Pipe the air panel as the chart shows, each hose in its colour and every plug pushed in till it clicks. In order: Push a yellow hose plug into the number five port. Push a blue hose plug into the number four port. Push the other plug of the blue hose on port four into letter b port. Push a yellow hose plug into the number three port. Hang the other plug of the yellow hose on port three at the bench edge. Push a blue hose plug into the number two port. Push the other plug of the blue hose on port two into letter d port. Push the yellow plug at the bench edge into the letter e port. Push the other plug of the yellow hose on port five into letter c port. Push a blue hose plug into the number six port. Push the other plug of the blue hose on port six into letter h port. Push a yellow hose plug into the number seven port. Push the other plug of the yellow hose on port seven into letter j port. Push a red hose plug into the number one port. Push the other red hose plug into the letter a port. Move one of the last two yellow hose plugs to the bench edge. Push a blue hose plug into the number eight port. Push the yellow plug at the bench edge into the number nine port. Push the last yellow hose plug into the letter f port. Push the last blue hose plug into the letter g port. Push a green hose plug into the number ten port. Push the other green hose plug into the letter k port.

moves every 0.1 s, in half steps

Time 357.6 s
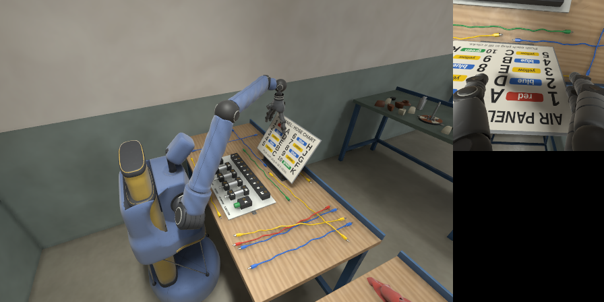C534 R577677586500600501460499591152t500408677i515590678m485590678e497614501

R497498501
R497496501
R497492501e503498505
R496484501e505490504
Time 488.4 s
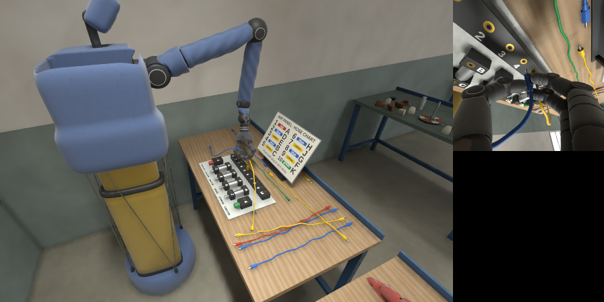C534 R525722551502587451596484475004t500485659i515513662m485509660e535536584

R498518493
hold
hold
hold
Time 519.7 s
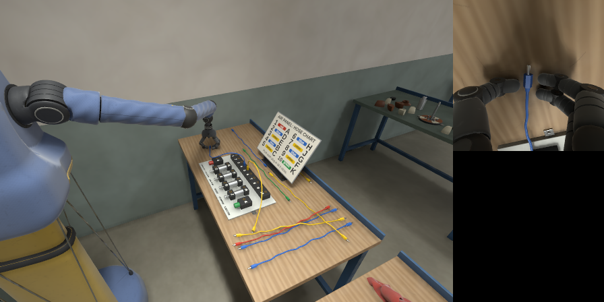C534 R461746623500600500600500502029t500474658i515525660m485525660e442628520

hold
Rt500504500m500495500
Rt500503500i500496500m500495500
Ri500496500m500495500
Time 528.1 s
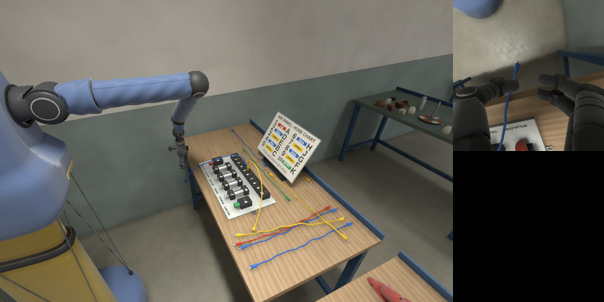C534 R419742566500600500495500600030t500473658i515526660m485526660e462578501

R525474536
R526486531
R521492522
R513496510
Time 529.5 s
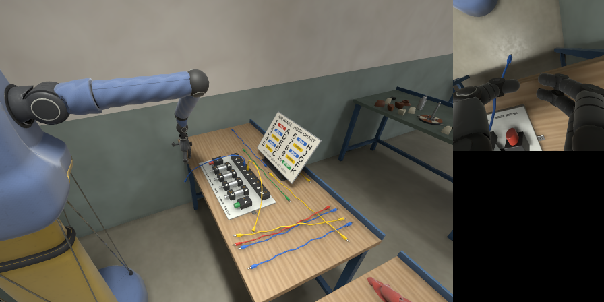C534 R423738572500600500495499600030t500473658i515526660m485526660e462577501

R460514448508498499500
R452526439515496497500
R450542435518496496500
R455554441521496496500
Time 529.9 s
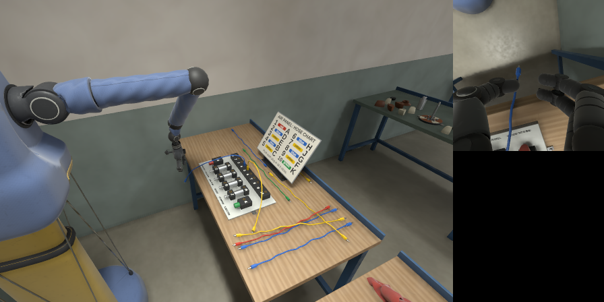C534 R414745561502599510492490599030t500473658i515526660m485526660e462575501

R467566451522494495500
R478576460522494495500
R494582472521496496500
R508582483518496496500
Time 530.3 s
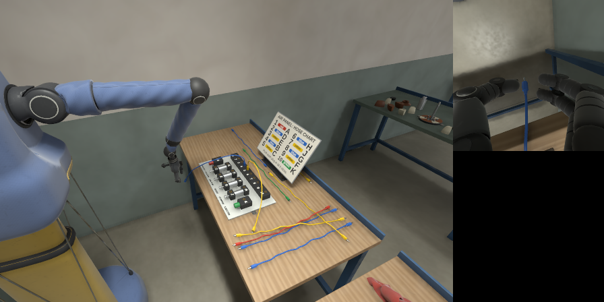C534 R411759555505597523489478597030t500473658i515526660m485526660e462586499

R519564495512498497500
R523542500
R516518502
R506504499
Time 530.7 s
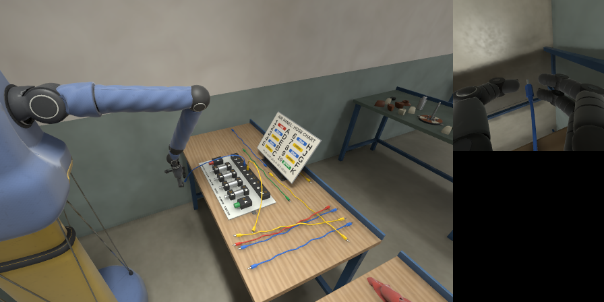C534 R415770555506596528487473595030t500473658i515526660m485526660e462594498

R501498498
hold
hold
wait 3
R515498504501500498500
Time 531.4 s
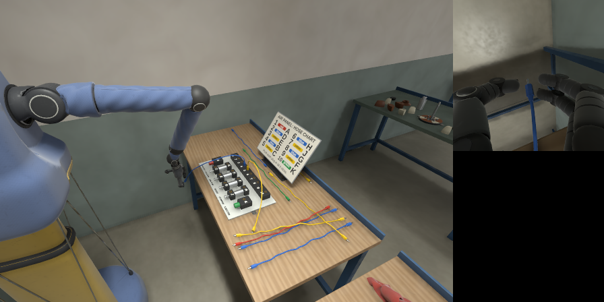C534 R415770555506596528487473595030t500473658i515526660m485526660e462594498

R528500510
R531502509501498498500
R521504506
R512502502501500498500
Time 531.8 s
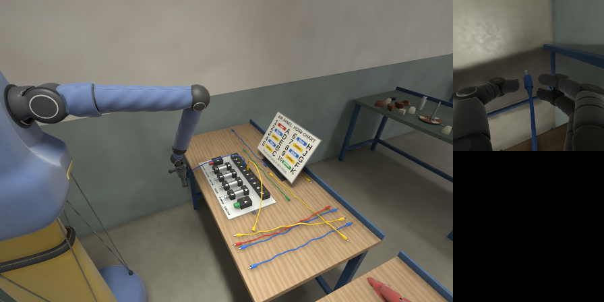C534 R421771557506596529486472595030t500473658i515526660m485526660e462593498

hold
hold
hold
Rt500507500i500495500m500495500
hold
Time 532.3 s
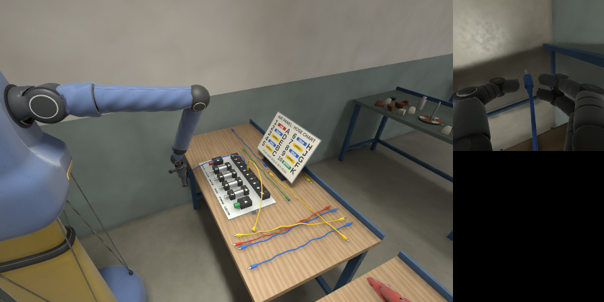C534 R421771557507595529487472595028t500474658i515525660m485525660e462593497

Rm500495500
Rt500503500i500495500m500495500
Rm500495500
Rt500502500i500495500m500495500
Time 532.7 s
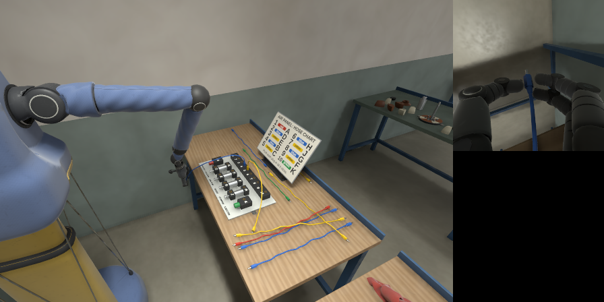C534 R421771557507595529487472595016t500480659i515519660m485518660e462593497

Rt500503500i500495500m500495500
Rt500503500i500495500m500495500
Rt500504500
Rt500499500i500500501m500500501
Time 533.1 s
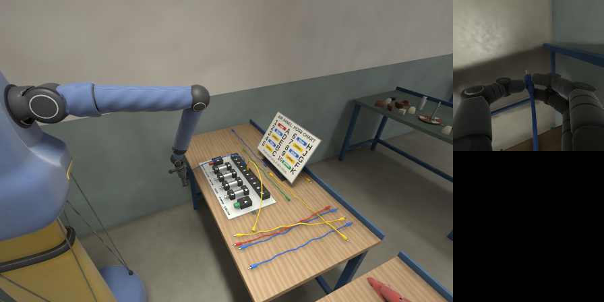C534 R421771557507595529487472595008t500483659i515514660m485513660e462593497

Rt500506496i500494497m500495497
Rt500513491i500488493m500489493
Rt500516490i500487492m500487492
Rt500513492m500493497
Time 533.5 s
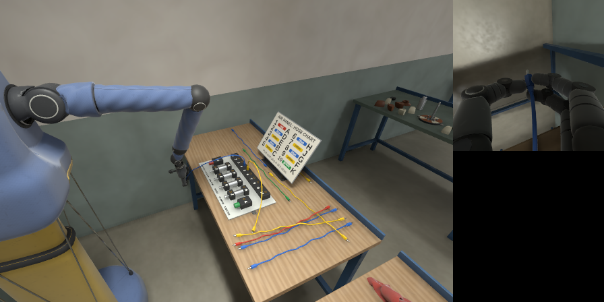C534 R421771557507595529487472595002t500486657i515515661m485505655e462593497

Rt500512493i500486493m500496499
Rt500509496i500486494m500500502
Rt500507497i500488495m500501502
Rt500505498i500489496m500502503
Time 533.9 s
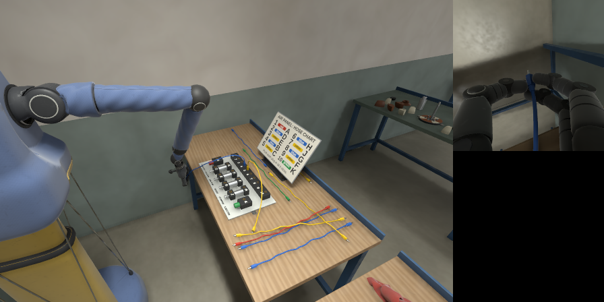C534 R421771557507595529487472595000t500487658i515516662m485503656e462593497

Rt500504498i500490496m500503502
Rt500503498i500491496m500503502
Rt500502499i500492497m500504502
Ri500493497
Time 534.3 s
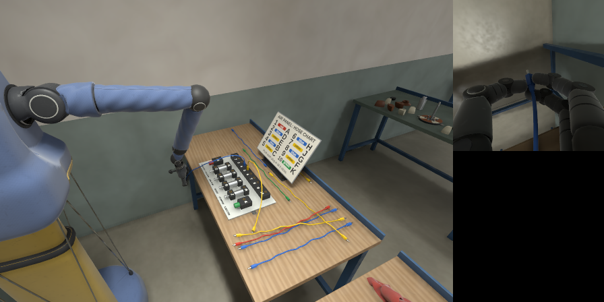C534 R421771557507595529487472595001t500487658i515515662m485505657e462593497

Rt500501499
Rt500501499i500494497m500503502
Ri500495497
Ri500496498
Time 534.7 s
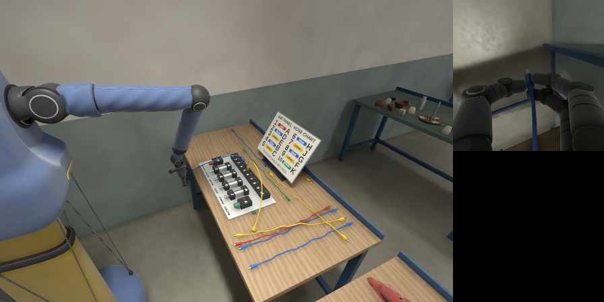C534 R421771557507595529487472595003t500486659i515514662m485508659e462593497

hold
Rt500501500
R497482498
R497464498
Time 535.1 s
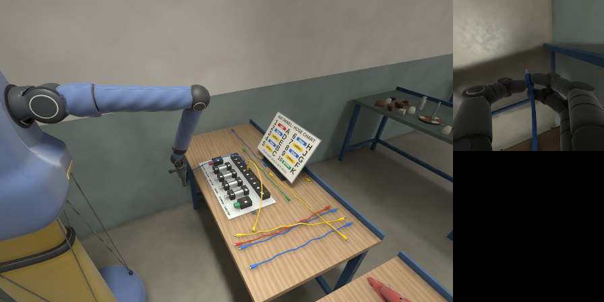C534 R421770557507595529487472595003t500485659i515514662m485508660e463592498

R497440498500500497500
R498424496499498494500
R500402497501498493500
R502386497499498492500
